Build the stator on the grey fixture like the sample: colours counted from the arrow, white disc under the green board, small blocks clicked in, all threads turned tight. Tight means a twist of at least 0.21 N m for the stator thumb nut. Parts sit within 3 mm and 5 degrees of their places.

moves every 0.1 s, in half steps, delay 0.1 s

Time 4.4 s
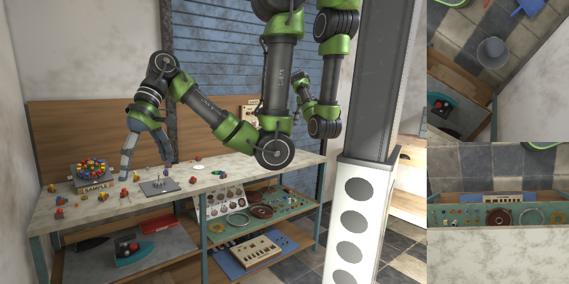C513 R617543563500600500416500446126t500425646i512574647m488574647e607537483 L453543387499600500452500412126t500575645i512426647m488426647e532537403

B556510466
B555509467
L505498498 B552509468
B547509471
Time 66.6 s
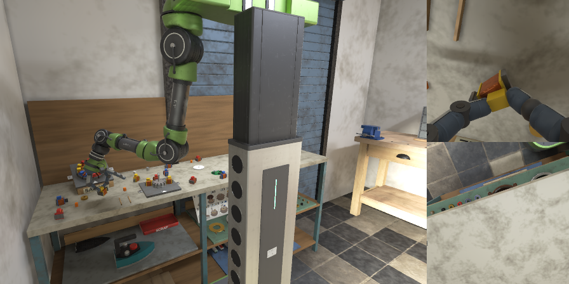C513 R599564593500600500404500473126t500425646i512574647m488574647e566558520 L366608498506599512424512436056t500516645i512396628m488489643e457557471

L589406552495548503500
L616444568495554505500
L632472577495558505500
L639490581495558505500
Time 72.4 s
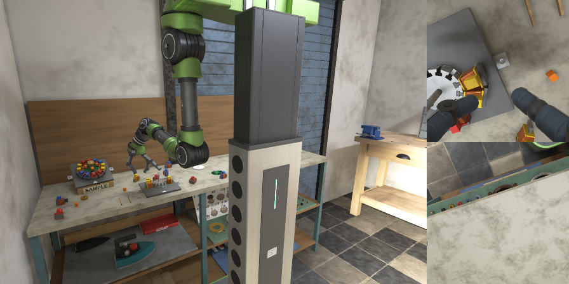C513 R599564593500600500404500473126t500425646i512574647m488574647e566558520 L401598521502600501400502497068t500521646i512396628m488476647e476558460

L354496438504496495500
L354498438504494495500m500501500
L355498438503494497500
L356498436503494497500
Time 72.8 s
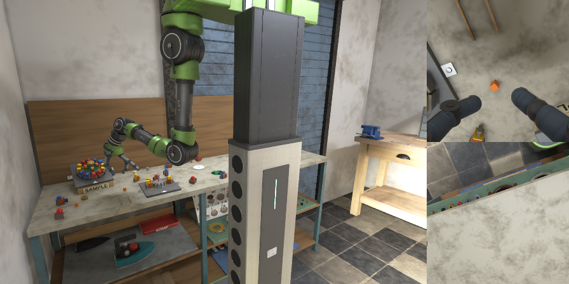C513 R599564593500600500404500473126t500425646i512574647m488574647e566558520 L377597512506600503400506495067t500521646i512396628m488478646e464558469

L355498438503496497500
L355498438503494497500
L355498438501494496500
L355498438501494496500
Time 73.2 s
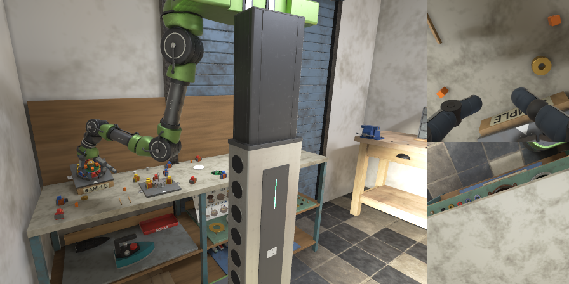C513 R599564593500600500404500473126t500425646i512574647m488574647e566558520 L353597502509599505401509492067t500521646i512396628m488479647e446555473

L359506439503496497500
L365520441503496497500
L391540452
L430558470
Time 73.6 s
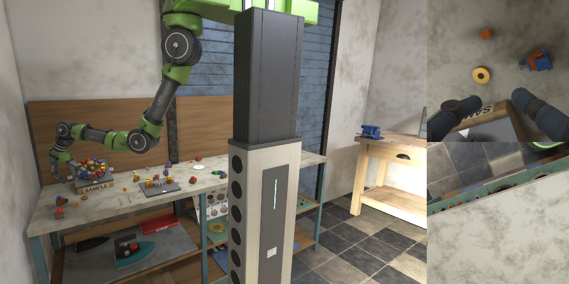C513 R599564593500600500404500473126t500425646i512574647m488574647e566558520 L329598493512599507401513489066t500521646i512396628m488479647e425546474

L467558484
hold
L499516498
hold
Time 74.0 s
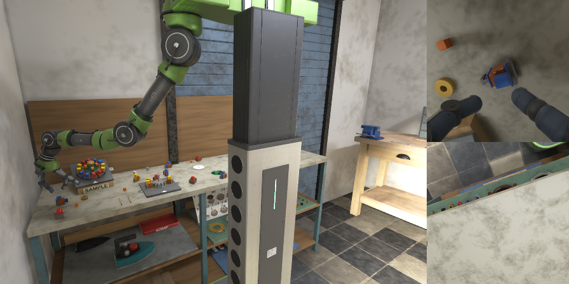C513 R599564593500600500404500473126t500425646i512574647m488574647e566558520 L320607489513599508402513488066t500521646i512396628m488479647e415540473

hold
hold
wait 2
L504498501
L506498502
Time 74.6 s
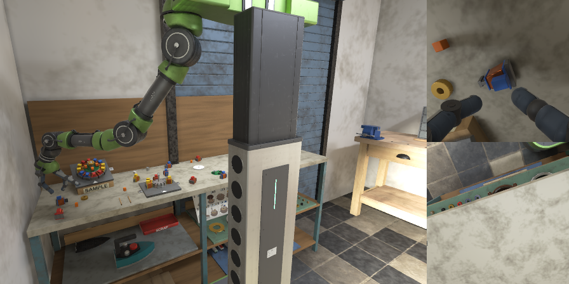C513 R599564593500600500404500473126t500425646i512574647m488574647e566558520 L320608489512599507401513488066t500521646i512396628m488479647e415540473

hold
hold
hold
hold
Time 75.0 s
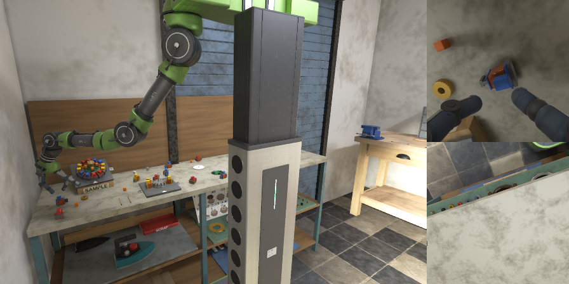C513 R599564593500600500404500473126t500425646i512574647m488574647e566558520 L320608489512599507401513488066t500521646i512396628m488479647e416540474

L502516501
L500536500500498500500
L502546501
L500544500
L502528501
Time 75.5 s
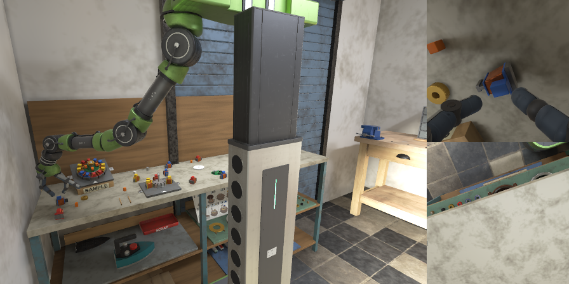C513 R599564593500600500404500473126t500425646i512574647m488574647e566558520 L320613489512599507402513488066t500521646i512396628m488479647e415539474

L502514499
hold
hold
hold
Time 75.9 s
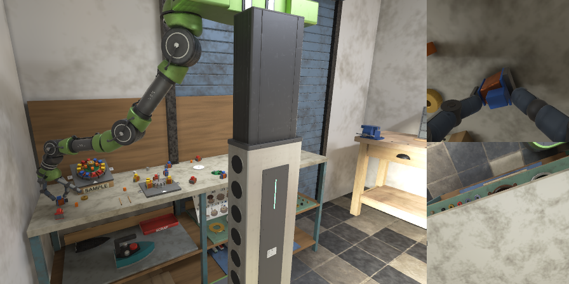C513 R599564593500600500404500473126t500425646i512574647m488574647e566558520 L320617489512599507402513488066t500521646i512396628m488479647e414539474

hold
Lt500495500m500508499
Lm500512496
Lm500512496
Lm500512495
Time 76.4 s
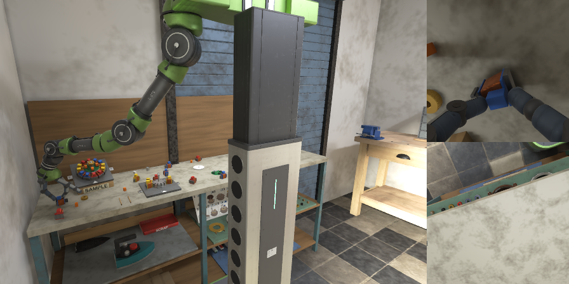C513 R599564593500600500404500473126t500425646i512574647m488574647e566558520 L320617489512599507402513488059t500517646i512396628m488486645e414539474

Lt500497500m500511495
Lt500495499m500511495
Lt500493498m500511495
Lt500490497m500511495
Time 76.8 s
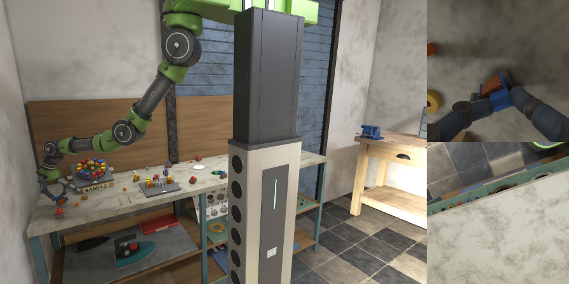C513 R599564593500600500404500473126t500425646i512574647m488574647e566558520 L320617489512599507402513488058t500519647i512396628m488491643e414539474

Lt500487495
Lt500485494
hold
hold
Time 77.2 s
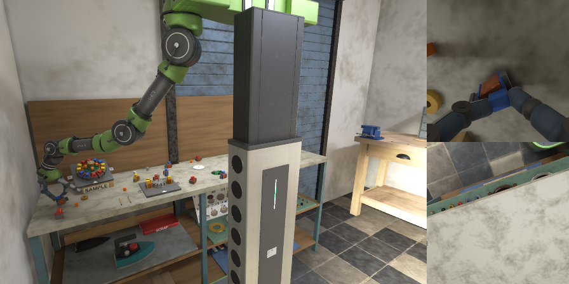C513 R599564593500600500404500473126t500425646i512574647m488574647e566558520 L320617489512599507402513488056t500516646i512396628m488490643e414539474

L500458500
L504418501500498500500
L515376504499496502500
L537360510499492502500
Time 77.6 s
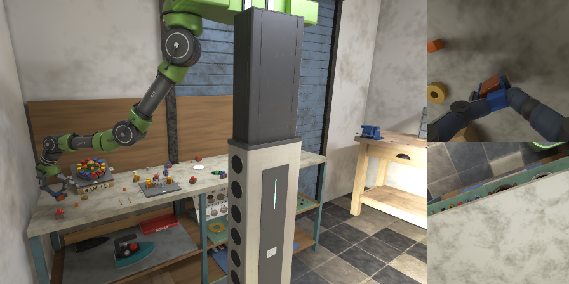C513 R599564593500600500404500473126t500425646i512574647m488574647e566558520 L320609489512599508402513487056t500515645i512396628m488489643e415539474

L577380522499488502500
L617412535498484501500
L649452547498482501500
L662476550498480501500
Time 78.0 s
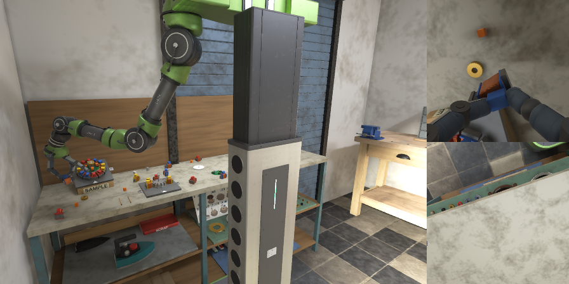C513 R599564593500600500404500473126t500425646i512574647m488574647e566558520 L332591493509599507403510480056t500515645i512396628m488489643e425546474

L668490552498480501500
L670496553498478501500
L670498553498478501500
L670500553496478501500
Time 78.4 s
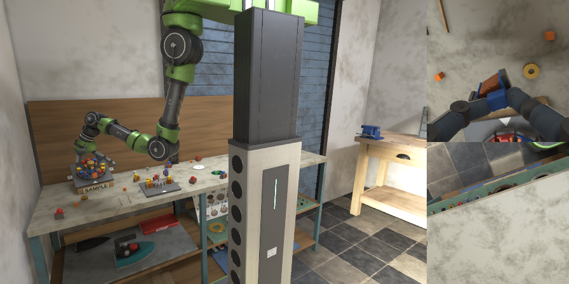C513 R599564593500600500404500473126t500425646i512574647m488574647e566558520 L359589502506600507405508469056t500515645i512396628m488488643e447555474

L670500553496478501500
L668500552496480501500
L668502552498480501500
L666504552498482501500
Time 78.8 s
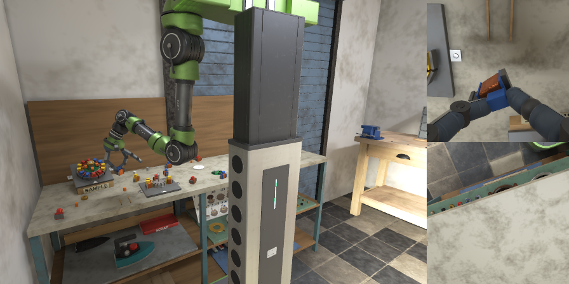C513 R599564593500600500404500473126t500425646i512574647m488574647e566558520 L386589511504600505410506458056t500515645i512396628m488488643e465558469

L661518548498484501500
L648538544498486499500
L610562531
L565576519
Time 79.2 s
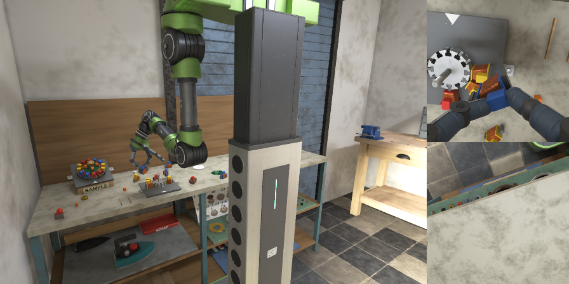C513 R599564593500600500404500473126t500425646i512574647m488574647e566558520 L412592519502600504414504449056t500515645i512396628m488488643e475558460

L531562507
L512536501
L504514499500500500500
hold
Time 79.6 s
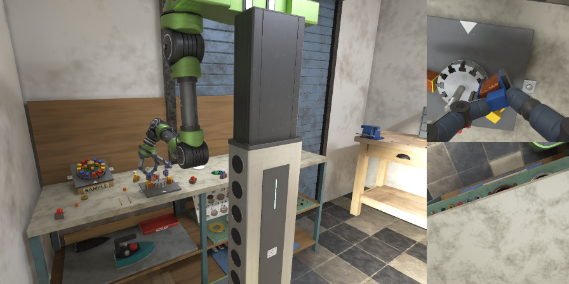C513 R599564593500600500404500473126t500425646i512574647m488574647e566558520 L417601521503600504414504448056t500515645i512396628m488488643e477558456

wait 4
L499500498
hold
hold
L499498496
hold
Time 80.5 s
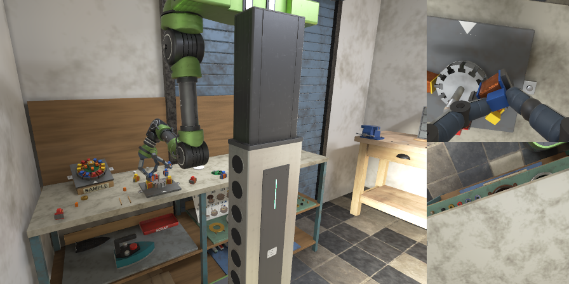C513 R599564593500600500404500473126t500425646i512574647m488574647e566558520 L417602521503600503414504448056t500515645i512396628m488488643e477558456

hold
hold
L502514501495500503500
L503526503491500504500
L503534503
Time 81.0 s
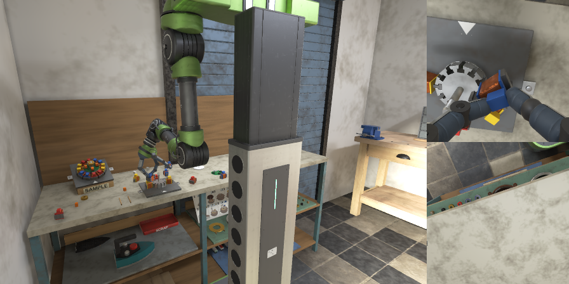C513 R599564593500600500404500473126t500425646i512574647m488574647e566558520 L417602520502600503414504448056t500515645i512396628m488488643e477558456

L502532501
L501526498
L501520498
L501516498
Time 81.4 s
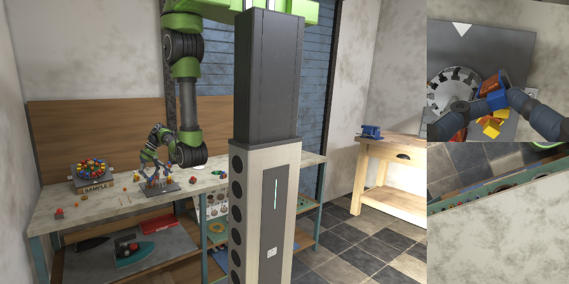C513 R599564593500600500404500473126t500425646i512574647m488574647e566558520 L417608521501600499414501448056t500515645i512396628m488488643e476558456

L501514498
L501510498
hold
hold
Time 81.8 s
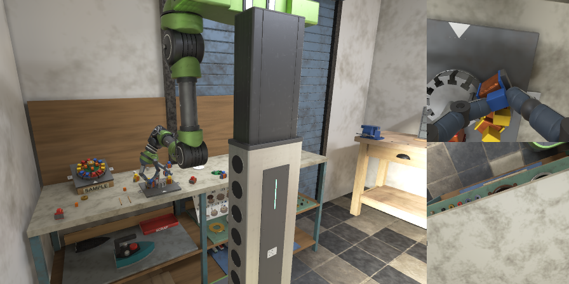C513 R599564593500600500404500473126t500425646i512574647m488574647e566558520 L418610521501600499414501448056t500515645i512396628m488488643e476558456

hold
L501504496501500502500
L501510496
L501516496
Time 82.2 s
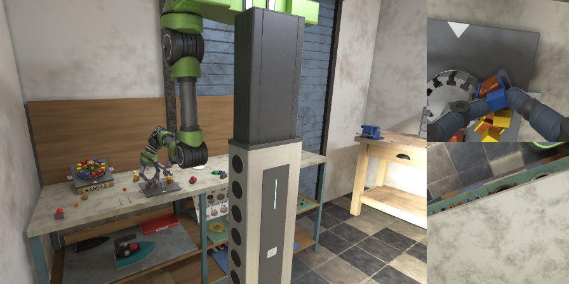C513 R599564593500600500404500473126t500425646i512574647m488574647e566558520 L418611521501600500414500448056t500515645i512396628m488488643e476558456

L501518498499500502500
hold
L501506498
hold
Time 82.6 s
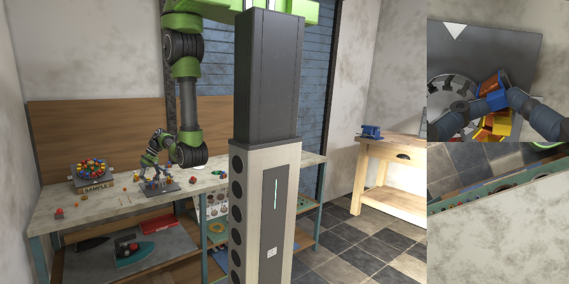C513 R599564593500600500404500473126t500425646i512574647m488574647e566558520 L418614521500600499414499448056t500515645i512396628m488488643e476558456

hold
Lt500506500m500495499
Lt500509500
Lt500508499m500495499
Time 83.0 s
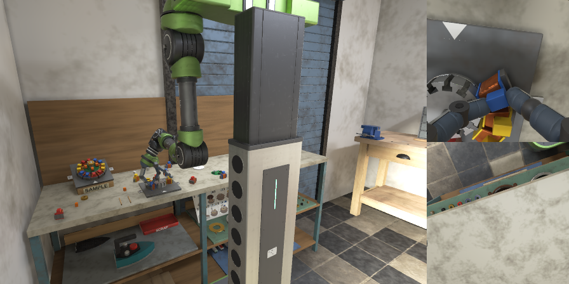C513 R599564593500600500404500473126t500425646i512574647m488574647e566558520 L418614521500600499414499448058t500517645i512396628m488487643e476558456

L501500498t500506499m500495498
Lt500501500m500492501
L501500498t500498501m500495503
Lm500500502
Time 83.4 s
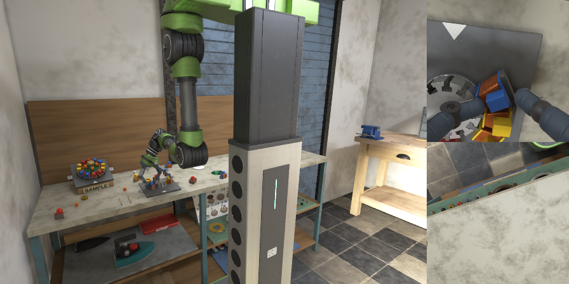C513 R599564593500600500404500473126t500425646i512574647m488574647e566558520 L418614521500600499414499448068t500524645i512396628m488480642e476558456

Lm500504502
Lm500505501
Lt500499500m500505501
Lm500504501
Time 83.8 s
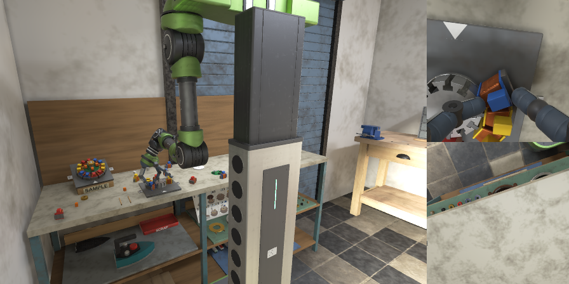C513 R599564593500600500404500473126t500425646i512574647m488574647e566558520 L418614521500600500414499448065t500521646i512396628m488483644e476558456

Lm500501502
Lm500496502
Lm500491503
Rt500508500i500513494m500494500 Lm500488503
Rt500520504i500524487m500480505 Lm500488503
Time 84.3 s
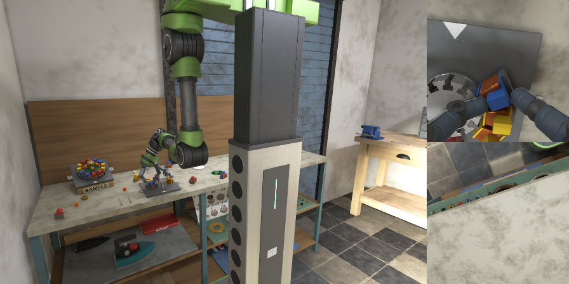C513 R599564593500600500404500473126t500425646i512574647m488574647e566558520 L418613521499600500414499448063t500521645i512396628m488484645e476558456

Rt500538506i500526484m500471506 Lm500488503
Rt500539503i500520486m500471504 Lm500488503
Rt500533498m500473501 Lm500488503
Rt500521495m500480499
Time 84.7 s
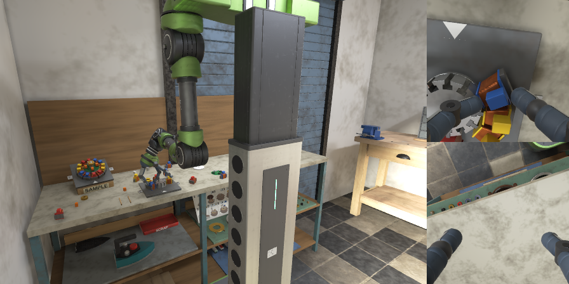C513 R599564593500600500404500473093t500463651i512600631m488545652e566558520 L418613521499600500414499448066t500521645i512396628m488479646e476558456

Rt500512495m500485497 Lm500491502
Rm500488496 Lm500500501
Rm500491496 Lm500506499
Rm500494497 Lm500511498
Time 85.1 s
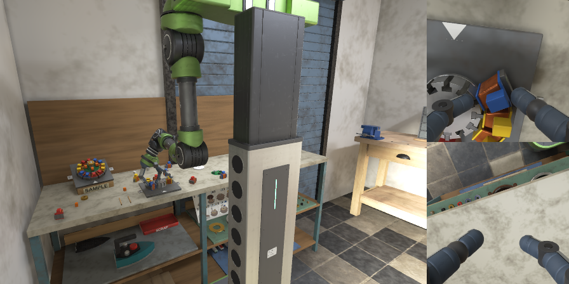C513 R599564593500600500404500473069t500479646i512604628m488526649e566558520 L418614521500600499414499448070t500521645i512396628m488471648e476558456

Lm500512497
Lm500507499
Lm500507499
hold
Lm500505499
